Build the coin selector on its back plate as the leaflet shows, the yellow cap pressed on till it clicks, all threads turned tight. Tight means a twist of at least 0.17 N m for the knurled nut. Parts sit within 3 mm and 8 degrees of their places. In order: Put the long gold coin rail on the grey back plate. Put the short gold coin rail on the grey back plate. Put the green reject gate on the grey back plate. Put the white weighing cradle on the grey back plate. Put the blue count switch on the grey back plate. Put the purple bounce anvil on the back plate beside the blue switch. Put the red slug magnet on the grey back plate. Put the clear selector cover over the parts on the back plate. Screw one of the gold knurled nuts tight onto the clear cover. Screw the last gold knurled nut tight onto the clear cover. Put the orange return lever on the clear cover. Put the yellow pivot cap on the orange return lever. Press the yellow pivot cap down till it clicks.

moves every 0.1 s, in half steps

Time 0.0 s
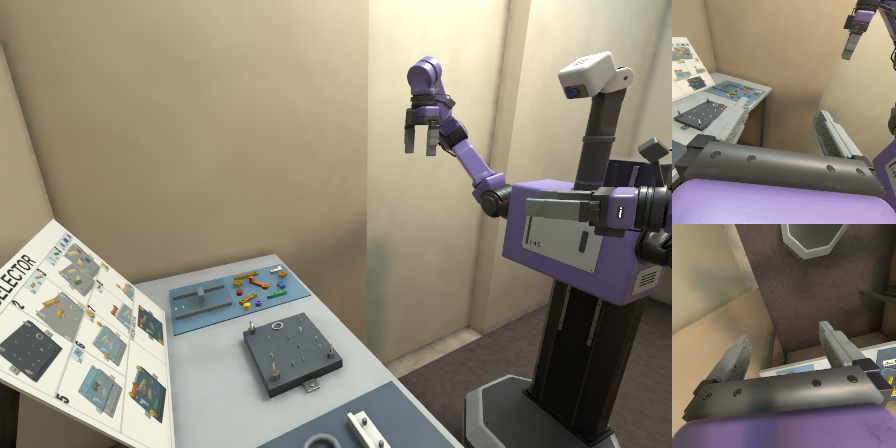C518 R562522497500600500540500408094e605512555 L589533392428509569569503572094e706555335

R500502500 L500502500
R500498500 L500498500
R500488500e502480496 L500486500e500482500
R500472500e502464498 L500470500e500466500
R500454500e502448498 L500452500e500448500
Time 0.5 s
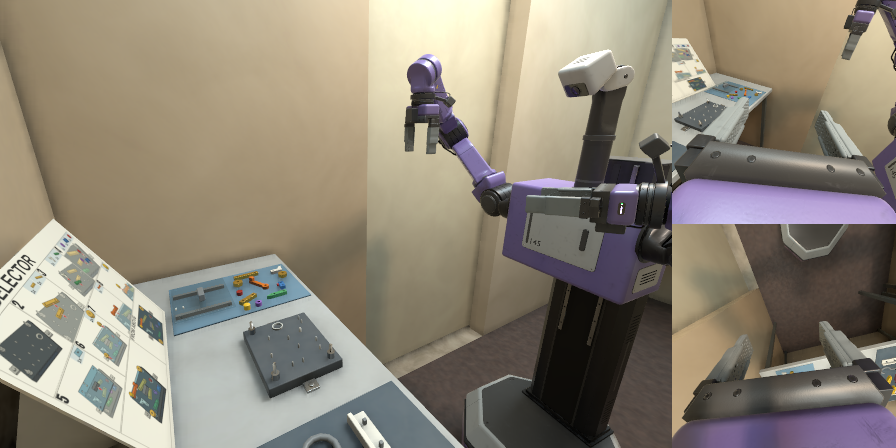C518 R562520497500600500540500408094e606510554 L589531392428509569569503572094e706553335

R502440500e508436492 L500440500e498440500
R500438500e510434490 L500438500e498438500
R500442500e508438492 L500444500e498442500
R500450500e504444496 L500450500e500446500
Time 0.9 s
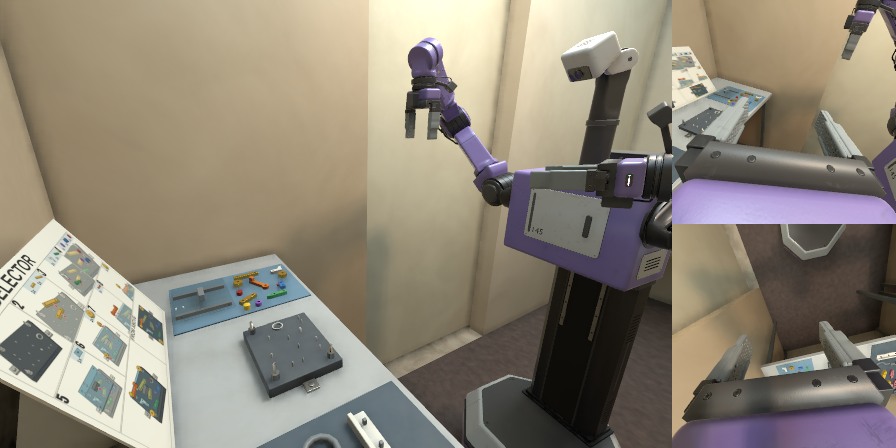C518 R562509497500600500540500408094e606499554 L589521392428509569569503572094e705543335

R500450500e504444496 L500450500e500446500
R500454500e502446498 L500452500e500446500
R500450500e504444498 L500450500e500446500
R502450500e502444498 L500450500e500446500
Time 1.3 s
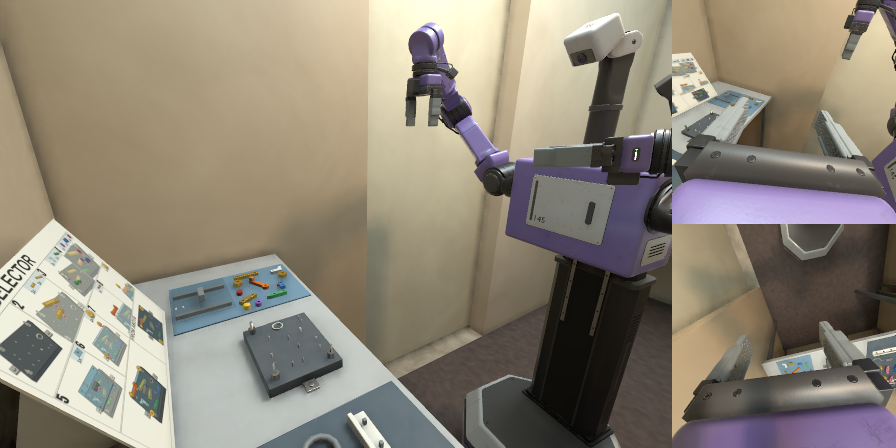C518 R562501497500600500540500408094e606491554 L589513392428509569569503572094e705535335

R500452500e502446500 L500452500e500446500
R500464500e494454506 L500462500e502450500
R500480500e494470506 L500478502
hold
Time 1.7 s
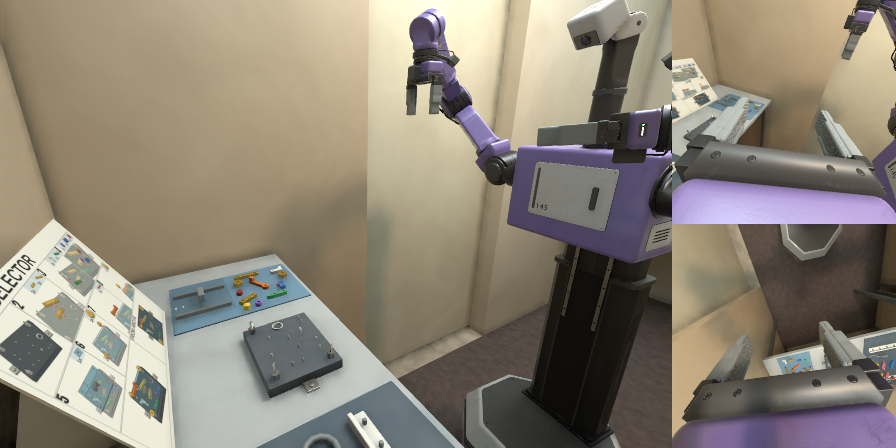C518 R562493497500600500540500408094e605483555 L589505392428509569569503572094e706527335

hold
hold
hold
hold
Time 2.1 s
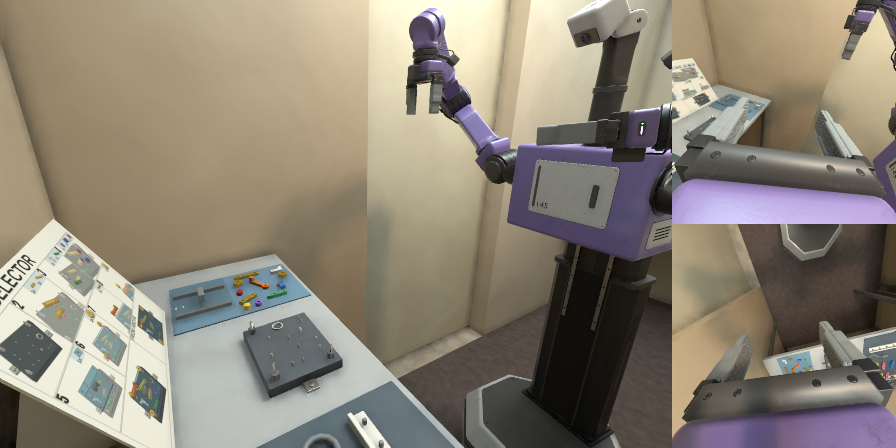C518 R562493497500600500540500408094e605483555 L589505392428509569569503572094e706526335

hold
B505500503
B515500509
B528500518
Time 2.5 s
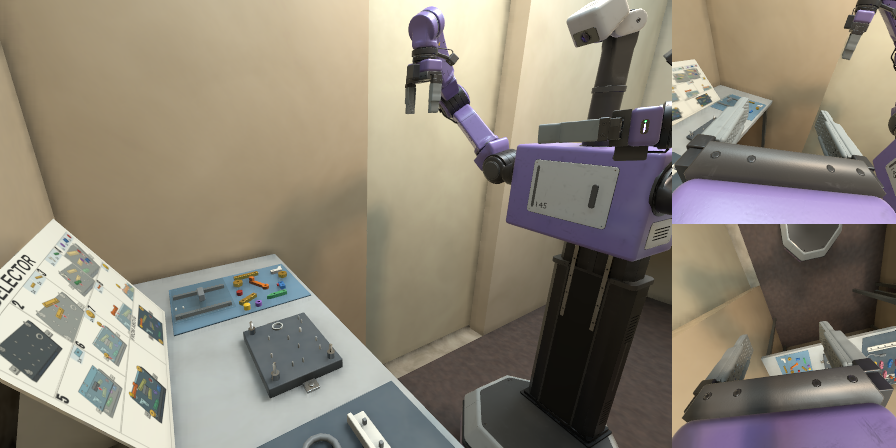C518 R560492495499600499541500409094e603483553 L588504390427509567568504573094e705526334

L492506494 B541501526
B551502532
R492506492 L494506492 B560502537
B566502539
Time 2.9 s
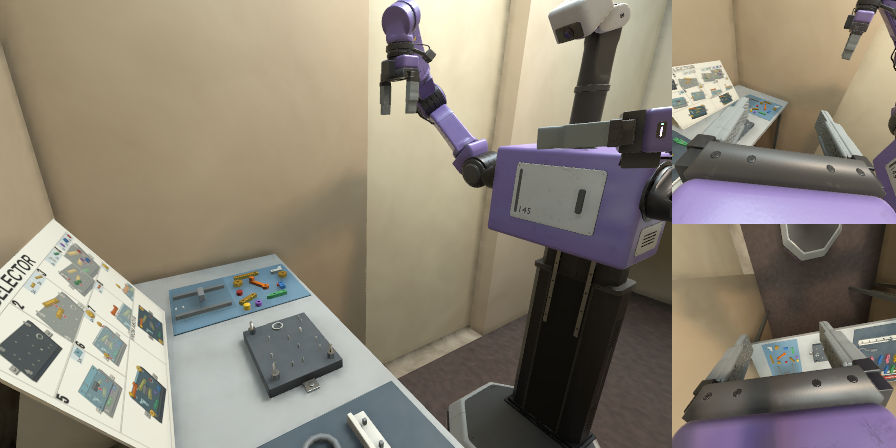C518 R538493474500600499549500413094e578483538 L575504372421509560561503579094e699526328

L502502498 B569503541
B569503543
B567503541
B562502536
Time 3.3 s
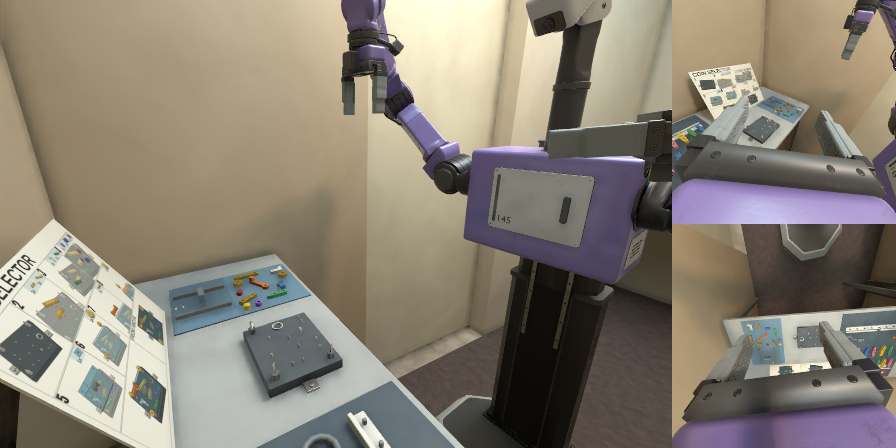C518 R513493444500600500559500420094e546483513 L562505348414509551551503586094e691526319

B555502533
R504500504 B545501527
B534501521
B520500512
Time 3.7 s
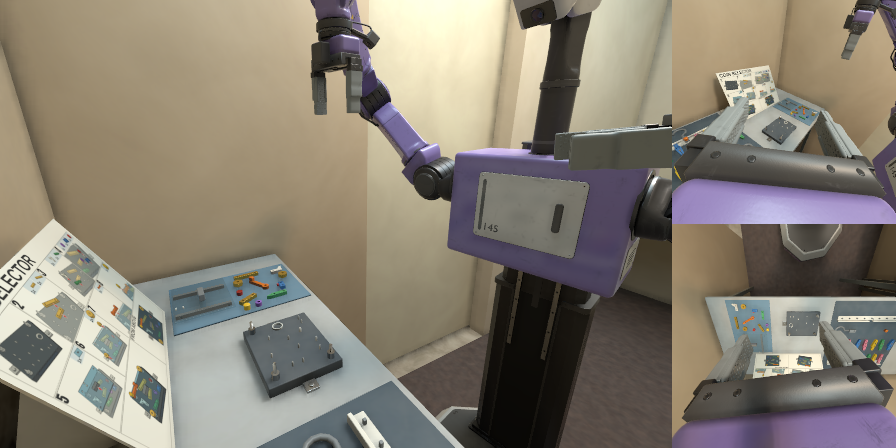C518 R499493425500600500565500424094e526483494 L556505332411509545545503589094e685526312

R506500508 L504498506
hold
hold
hold
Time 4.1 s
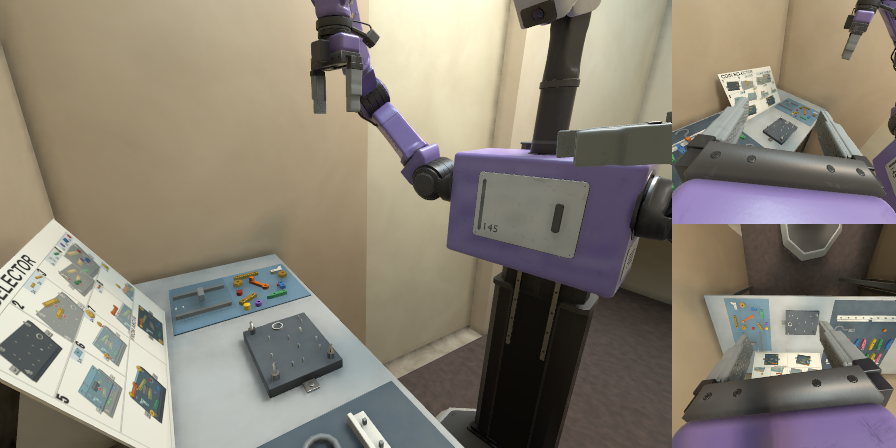C518 R500493425500600499565500424094e524483492 L556504333411509544545503589094e685526312

hold
R492504498500498500488
R488504504502494498500
R473514517504484496500
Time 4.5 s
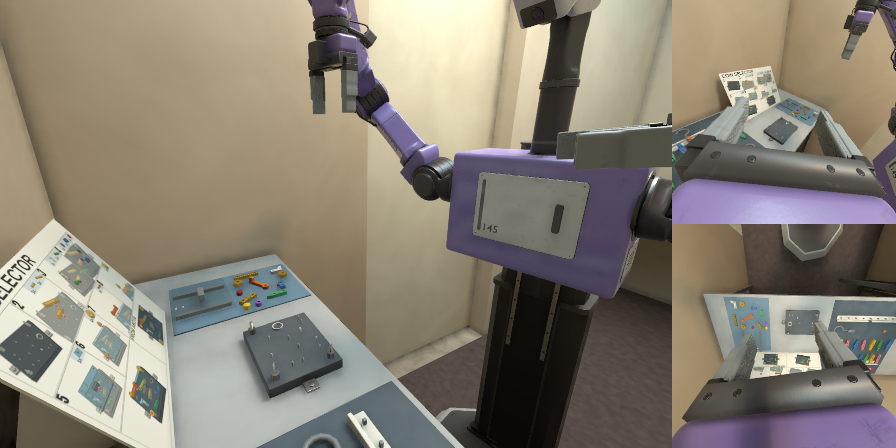C518 R499493425500600500567500426082e524483492 L556504332411509544545503589094e685526312

R453530528508472494500
R435558536510462492500
R423580540512458490500
R421596543512456490500
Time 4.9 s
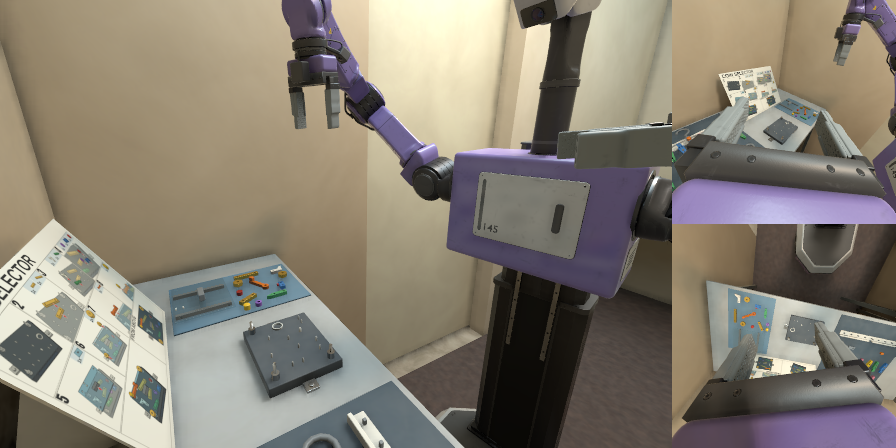C518 R488502431505600506581500441082e521486493 L556505332411509544544503590094e685526312

R421602543514456492500
R421604543514456494500
R421604543514456496500
R421604543516456495500
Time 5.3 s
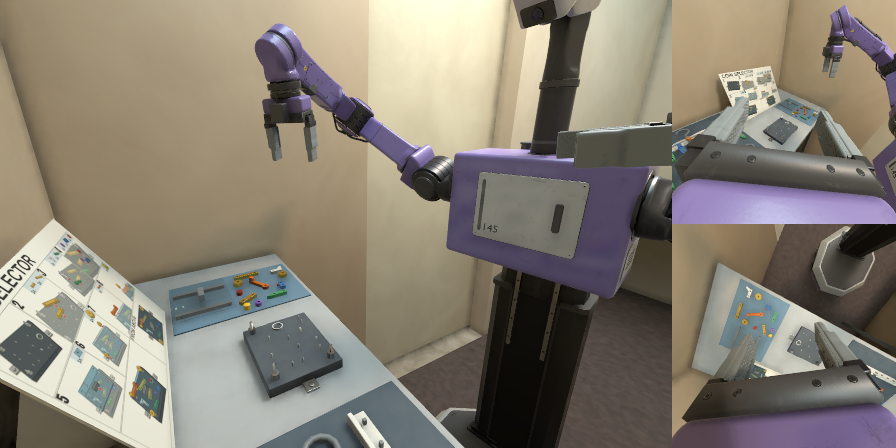C518 R474520438506599515593499464082e513495495 L556504332411509544544503590094e685526312

R421602543516456495500
R421602543516456495500e468554503
R421602543516456497500e472554503
R421602543516454499500e476554505
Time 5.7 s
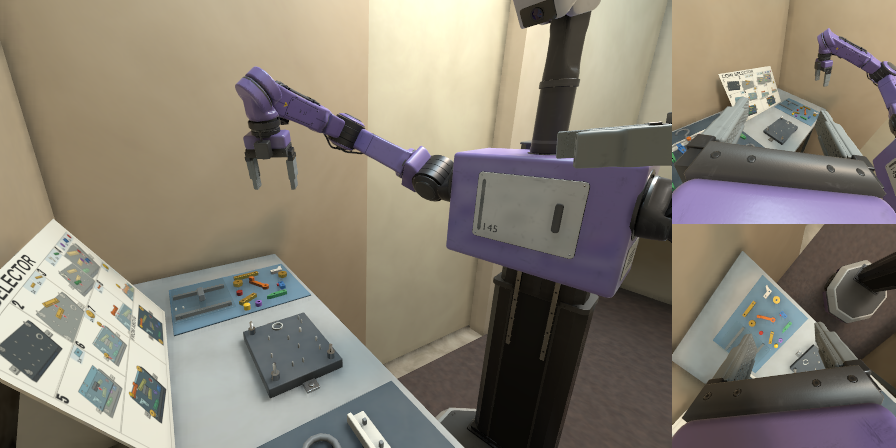C518 R461537445504596526599499489082e507505496 L556504332411509544544503590094e685526312

R421602541514454502500e478554505
R421602541514454502500e482550505
R421602541514456504500
R421602541516456503500
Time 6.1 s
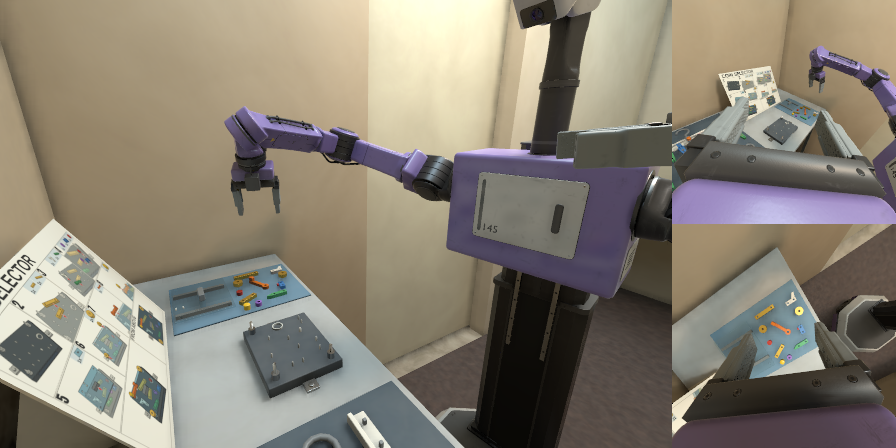C518 R448554452495594534599499516082e504515497 L556504332411509544544503590094e685526312

R419602541516456505500
R421604541514454506500
R423602540512456508500
R433602536510460508500
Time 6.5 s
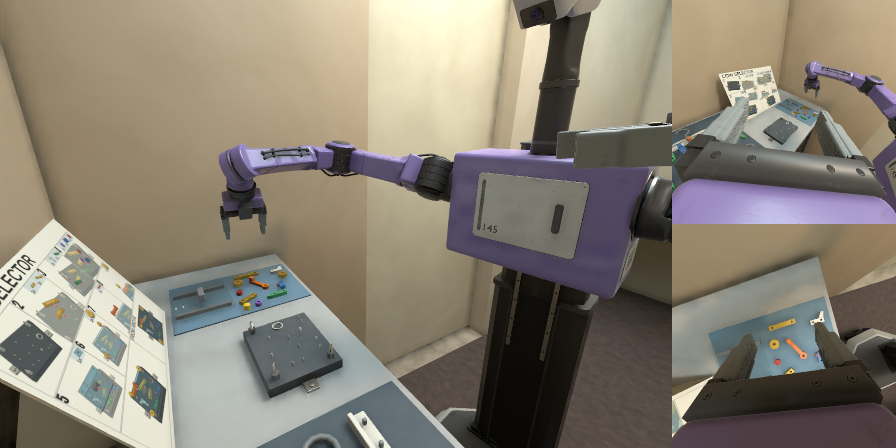C518 R434571459484590540591499540082e502524498 L556504332411509544544503590094e685526312

R445598528508468508500
R465588517506480506500
R480572507502488504500
R492550500
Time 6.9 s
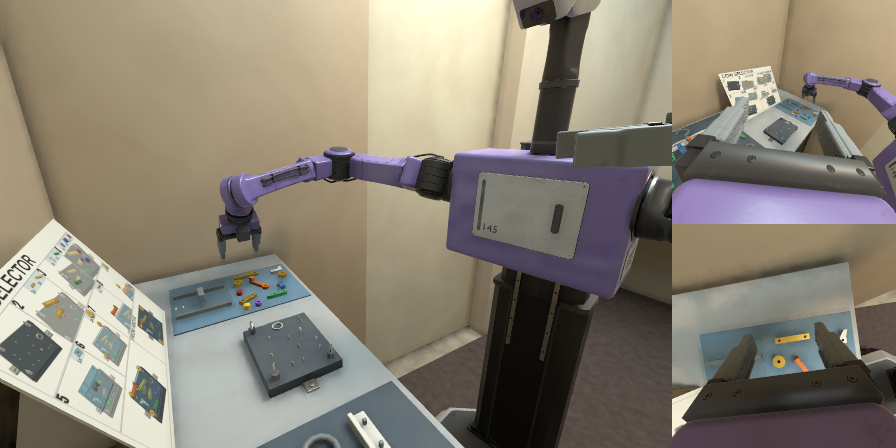C518 R428585463477588541586499551082e501528498 L556504332411509544544503590094e685526312

R498530498
R500516498
hold
R500506498
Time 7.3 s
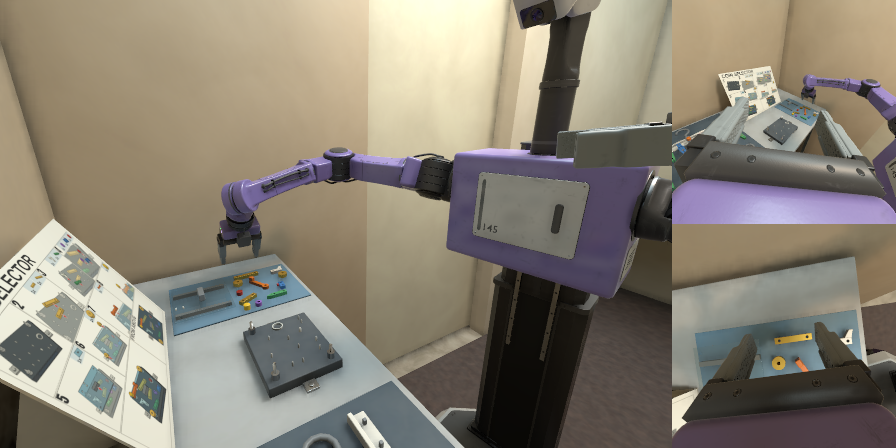C518 R428588462476588540586500551082e501529498 L556504332411509544545503589094e685526312

hold
R500504500
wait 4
R500504502
hold
hold
